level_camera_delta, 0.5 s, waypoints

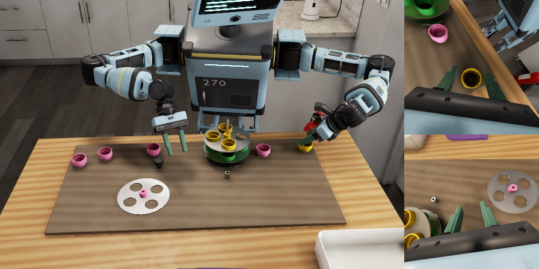R -88 806 1071, 25 75 -61, -93 1 -37, 40. L 376 852 1203, -54 74 40, 59 0 81, 62. Base. Camera 920, 0 57 82, 100 1 0

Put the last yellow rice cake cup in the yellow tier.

R393546389499539500500 L502501502500503500500 B500500500
